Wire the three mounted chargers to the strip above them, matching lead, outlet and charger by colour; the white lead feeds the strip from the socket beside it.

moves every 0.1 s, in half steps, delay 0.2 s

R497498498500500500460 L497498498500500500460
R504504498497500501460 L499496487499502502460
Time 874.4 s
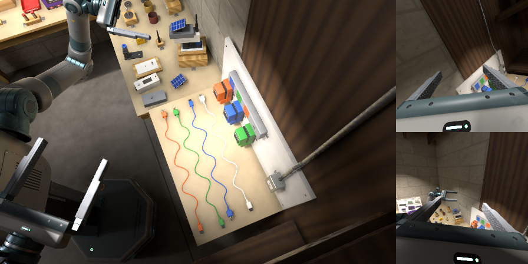C569 R426635292531507595594511469128e450698207 L455675417597507476475530408128e357748424

R514514500494502501460 L504492473496508502460
R531530504489502502460 L509486451492514504460
R548546508484504501460 L516482431489520505460
R567562512479504503480 L522476408487528508482
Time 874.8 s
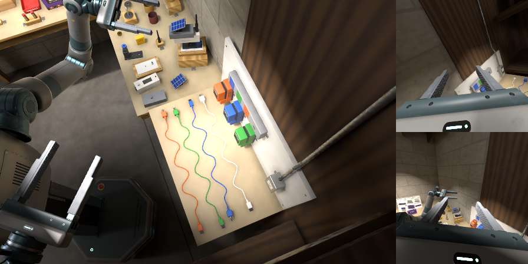C569 R429637292531510594594510468059e450699206 L456675414596508473472528408057e358747425

R583576513475504505500 L523472388484534513500
R591590509471506507500 L521470374482538516500
R593596503471506507500 L516470366482540519500
R590600496474508506500e480554479 L509470366484540520500
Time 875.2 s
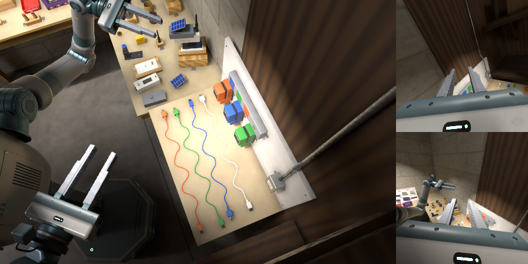C569 R440647295533521592593508465039e449704204 L460671400590510458457519412039e362742428

R587602489477508506500e477556477 L501470367486540524500
R579596486478506507500e479550481 L491472371488538528500
R571584485479506505500 L484476375491536530500
R557566488485504504500 L476480382494534534500
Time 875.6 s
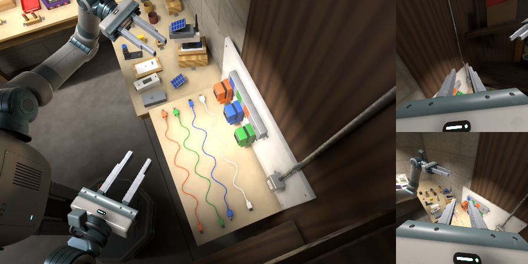C569 R458666295535538586591506460039e444715200 L462666375574518436434502425039e370726436

R541550489489504502500 L469484389497532537500
R526532491492504502500 L467488407500526536500
R512516493 L468492427503520531500
L470496445502514526500e499406516
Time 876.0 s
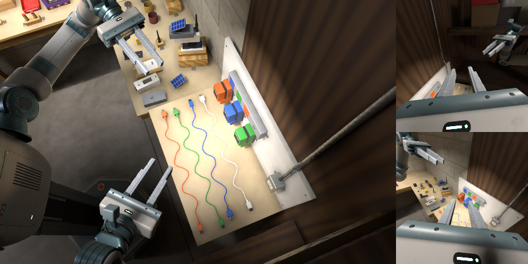C569 R466676293536546582590505458039e442719197 L458664356556530423423486438039e373704443

R497498498500500500500 L470498455503512524500e519440504
L471498458504510527500e546470493
L471500458505510528500
L474500460505510525500
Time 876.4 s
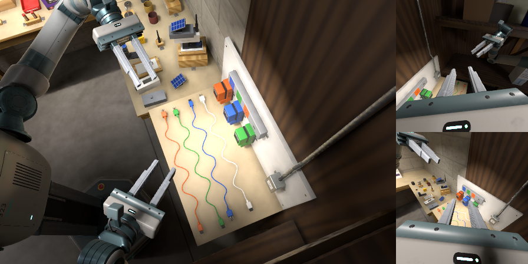C569 R467677293536547581590505457039e442719197 L454664348545540420422474443039e375691445

L478500468505508518500
L484498482503504509500
hold
R494498498
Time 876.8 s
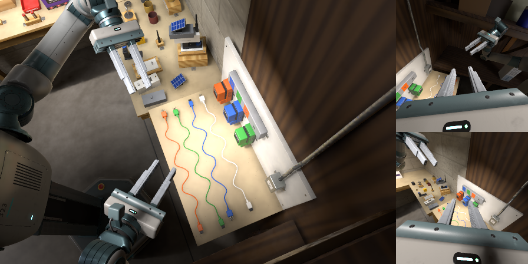C569 R467677293536547581590505457039e442719197 L451664342536547419423466446039e385691442

L495498497
hold
hold
hold
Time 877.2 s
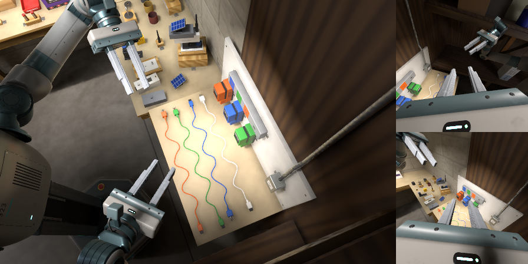C569 R467677293536547581590505457039e442719197 L450664342536547419423466446039e385691442

hold
R495496494 L493496495
hold
hold
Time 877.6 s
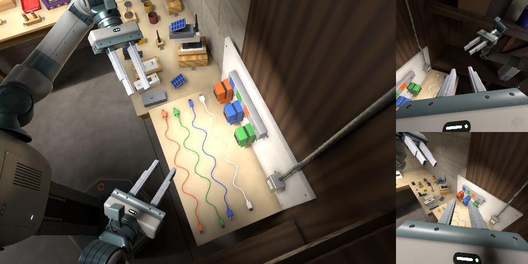C569 R467677293536547581590505457039e442719197 L450664342536547419423466446039e385691442

hold
hold
R497498498 B501500503
B503499513
B506499528
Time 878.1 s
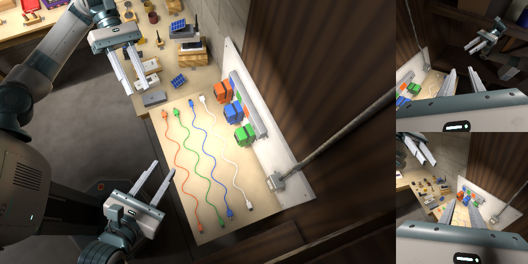C569 R467677293536546581590505457039e443719197 L450664342536547419423466446039e385691442

L498498499499500502500 B510498545
B513498558
B515497567
B516498571
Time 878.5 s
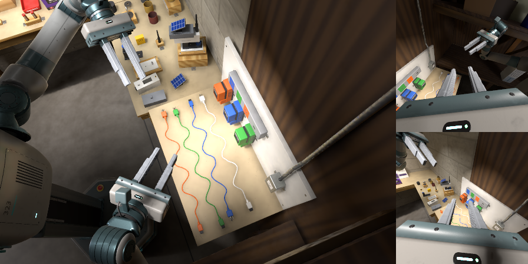C569 R468677308526546585595505468039e455719210 L445664355545547424430465437039e370691446

B516498571
B514498566
B511498555
B508498541
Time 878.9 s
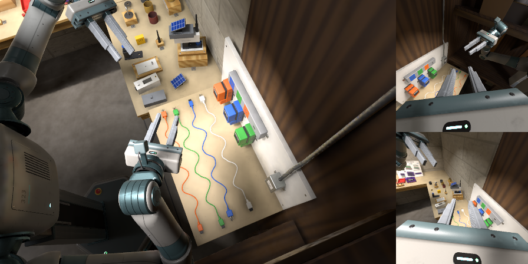C569 R467677334509547588599505488039e474719235 L435664376559547434444465425039e343691450

B505499524
hold
hold
hold
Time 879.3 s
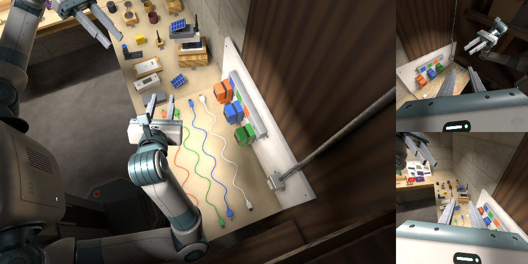C569 R464677344502547588600505496039e479719246 L429664383564547439450465421039e332691450

hold
hold
hold
R498502496 L498502496
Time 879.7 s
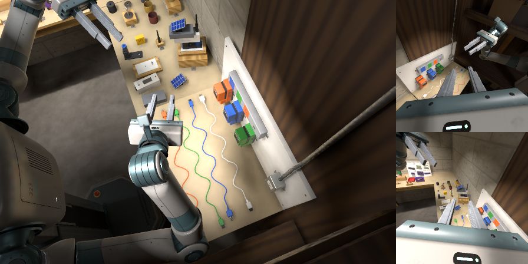C569 R464677344502546589600505495039e479719246 L430664383564547439450465421039e332691450

R499510494e500514500 L499512494e506516499
R499524494e500528500 L499522494e506528499
R499536494e499540502 L498536496e507542500
R499546497e498550499 L499546497e503550499
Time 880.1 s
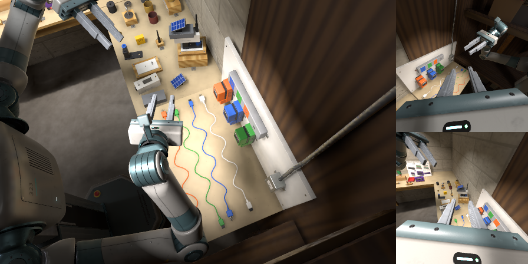C569 R464679344502547588600505495039e479721246 L430666383564547439450465421039e331693450

R499556497e497558498 L498558496e496554499
R497562498e497564498 L498562496e496558499
R498560496e497564498 L498560496e498560499
R498552496e498556499 L498550496e504556501
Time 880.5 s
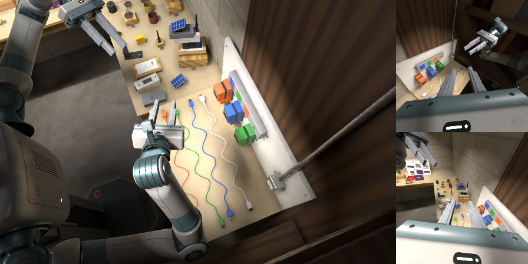C569 R465687344502547588600505495039e479727246 L430674383564547439450465421039e331699450

R498548496e500552500 L498548496e504554501
R498550496e500552500 L498550496e504554501
R498552496e500556500 L498554496e503556499
R498550496e499554502 L498550496e507556500
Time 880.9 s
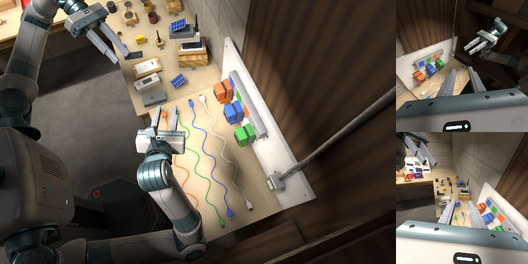C569 R465698344502546589600505495039e479739245 L430684383564547439450465421039e330710450

R498548496e499552502 L498548496e507554500
R498546496e499550502 L498546496e507552500
R498546496e500550500 L499546497e504550501
R498548496e500552500 L498548496e504552501
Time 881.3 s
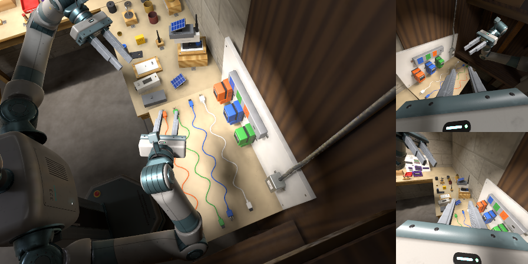C569 R465706344502547589600505495039e479748245 L430693383564547439450465421039e330719450

R499552497e500554500 L498550496e504554501
R499552497e500556500 L498552496e504558501
R499552497e499556502 L499552497e506558499
R498550496e499552502 L499550497e506556499
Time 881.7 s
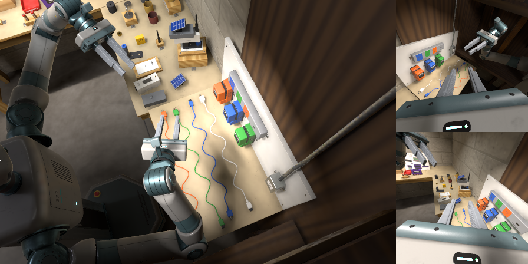C569 R465714344502547589600505495039e479755245 L430701383564547439450465421039e330725450

R498550496e499554502 L498550496e503554499
R498550496e500554500 L498550496e504554501
R498552496e500556500 L498552496e503556499
R498552496e500554500 L499552497e506558499
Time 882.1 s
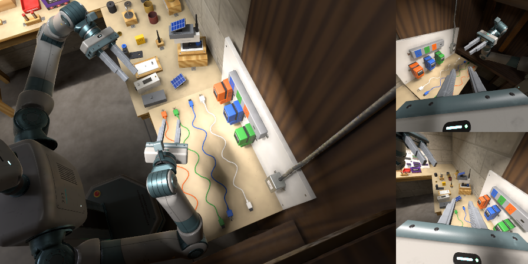C569 R465723344502547588600505495039e479764245 L430710383564547439450465421039e330734450

R499548497e502552501 L499548497e507556500
R499542497e504546505 L497540498e514556500
R499530497e504536505 L497530498e514544500
R498518496 L498518496e512530501
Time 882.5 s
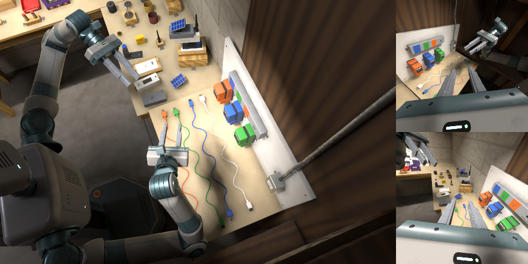C569 R465733344502547588600505495039e479775245 L430719383564547439450465421039e331746450

hold
hold
R498500496
hold
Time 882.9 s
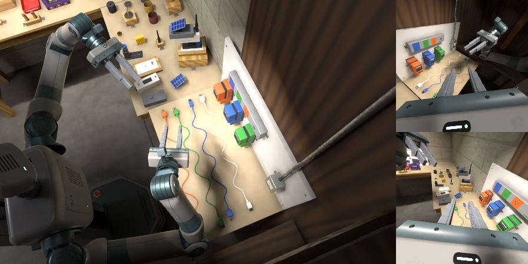C569 R465735344502546589600505495039e479777246 L430722383564547439450465421039e332749450

hold
R503510509500498500503
R508520520498498499500
R516538537496496499500
R521550551494494498500
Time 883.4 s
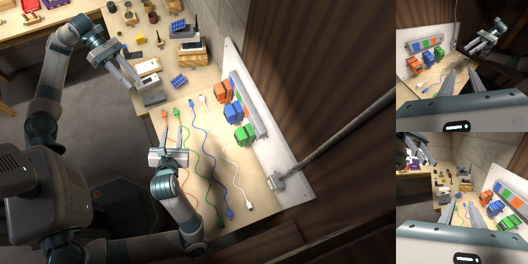C569 R465736345501547588600505496042e479778246 L430722383564547439450465421039e332749450

R528568570494490498500
R534580581492490497500
R537588588492488497500
R540590590491490496500
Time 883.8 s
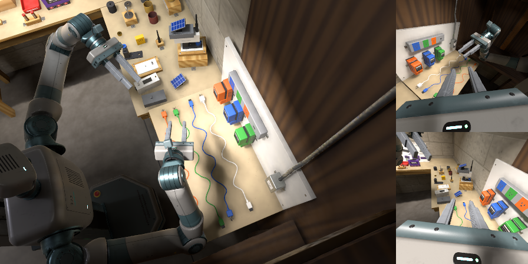C569 R469745354498550587600504500042e476783250 L430722383564547439450465421039e332749450

R540592590493488495500e476524546
R543592590493490495500e476518549
R544594588492490497500e478512553
R547594588491490496500e481502557
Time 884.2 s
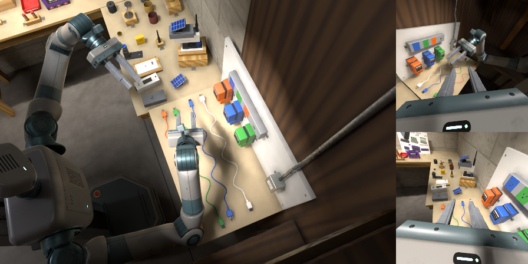C569 R475759368493554584600503506042e474785256 L430722383564547439450465421039e332749450

R548594586491490496500
R546594585492490494500
R545594584493490495500
R540598580493492495500
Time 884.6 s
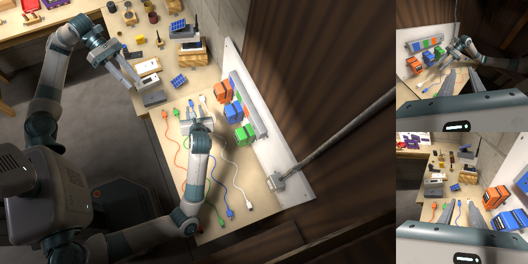C569 R484777386488559580599502514042e469786267 L430722383564547439450465421039e332749450

R528598570495494497500
R515598556497496498500
R506586541
R501572527
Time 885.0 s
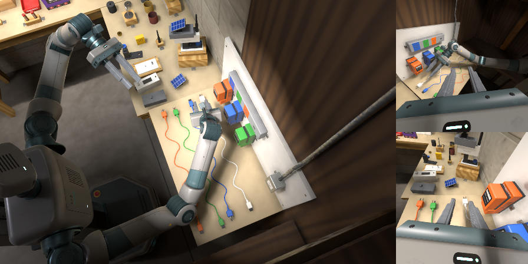C569 R490794399484562577598501520042e466784277 L430722383564547439450465421039e332749450

R497550515
R497532508
hold
R497504501
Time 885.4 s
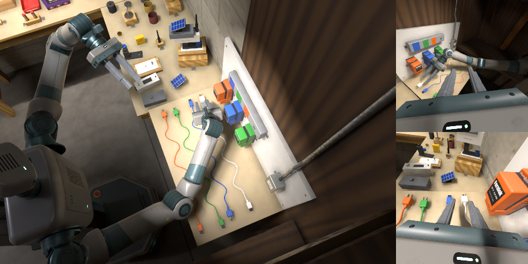C569 R490806404484563576598500520042e463787280 L430722383564547439450465421039e332749450

hold
hold
hold
hold
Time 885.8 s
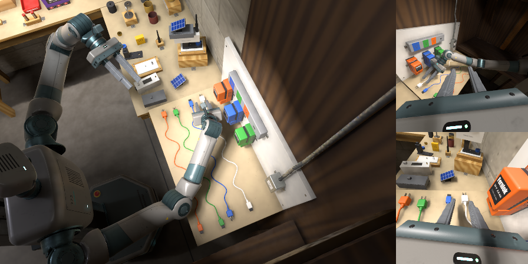C569 R490808405484563576598500520042e462787280 L430722383564547439450465421039e332749450

hold
hold
R498496499
hold
hold
R497498498
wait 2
R500504507
R503514517498502499500
R503526531498504499500e479492541
R502534540498506499500
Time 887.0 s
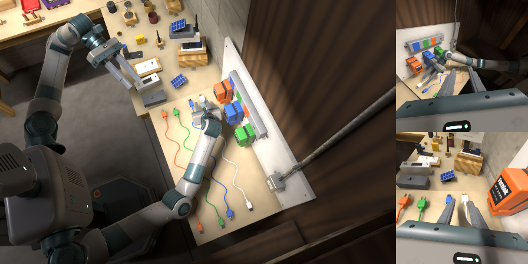C569 R490808405485563576598500520042e462787280 L430722383564547439450465421039e332749450

R498536542
R497532537
R496524524
R497514515
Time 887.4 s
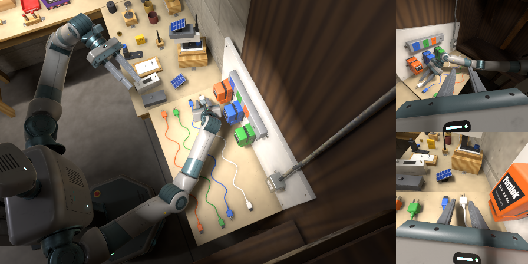C569 R490813412486563576598500518042e459786287 L430722383564547439450465421039e332749450

hold
hold
hold
hold
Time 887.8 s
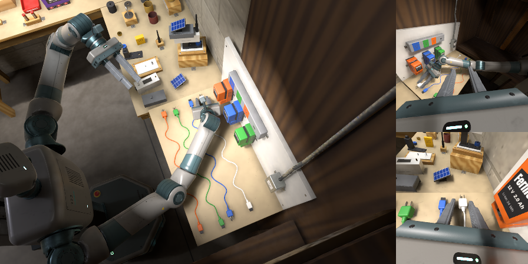C569 R490817416487563576599500517042e457784291 L430722383564547439450465421039e332749450

R498498496502500501460
R498498496502500501460
R498498496500500500475
hold
hold
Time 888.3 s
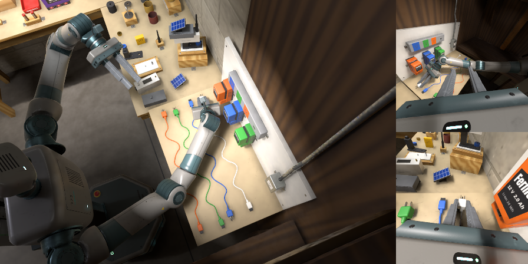C569 R490817416487563577599500517024e457785291 L430722383564547439450465421039e332749450

hold
R496492495499506502500
R496484492498512503500
R493474488497520505500
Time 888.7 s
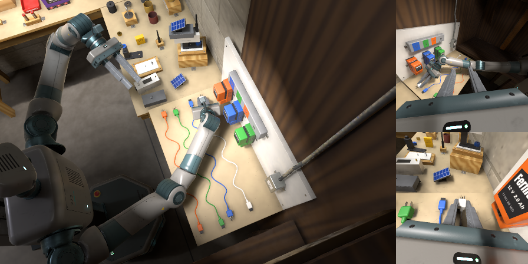C569 R490817416487563576599500516024e457785291 L430722383564547439450465421039e332749450

R493466485495524507500
R489458480494532508500
R487452479492536512500
R487448477491540513500
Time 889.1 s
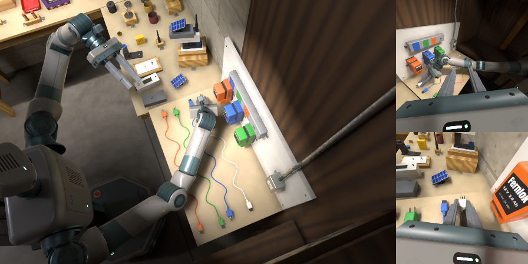C569 R489813414494565576600503505024e457787288 L430722383564547439450465421039e332749450

R486446474491542513500
R489444466490544510500
R492444451492544509500e499502497
R503448422492540502500e507510478
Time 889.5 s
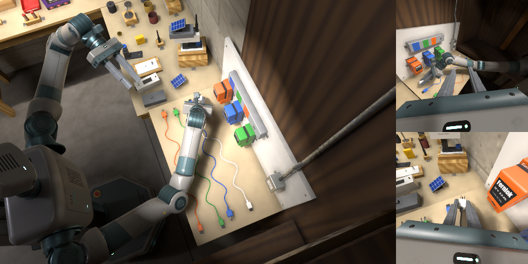C569 R487805410506569572598510482024e458788286 L430722383564547439450465421039e332749450

R510454393491536496500
R519462373490528490500
R523470363489522488500
R526474363490518486500
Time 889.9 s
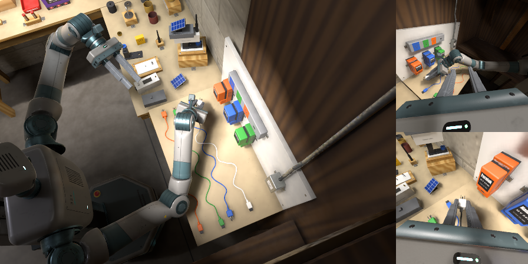C569 R488796395524572565590508457024e461791279 L430722383564547439450465421039e332749450

R526476363490518486500e540500413
R526474363490518486500e549482403
R527474361490518486500e559460392
R530476361492518487500e555458387
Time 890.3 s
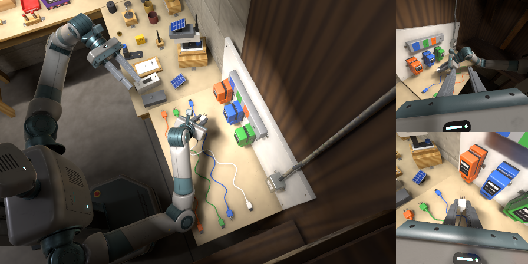C569 R493791372538573558585498447024e468791264 L430722383564547439450465421039e332749450

R534478361493520488500e553448384
R539480365495522489500e539460389
R547480367498524492500e533456387
R553484369502524494500e523462385
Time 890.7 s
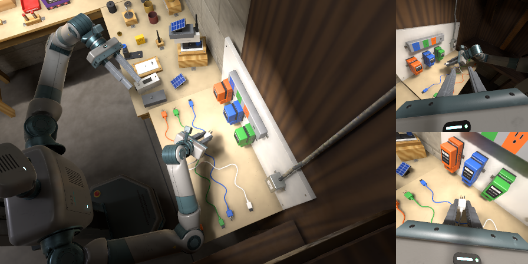C569 R499787349550571550577490437024e476784244 L430722383564547439450465421039e332749450

R560482369503528495500e515470386
R564486371507528497500
R567486374509530497500
R570488376511532498500
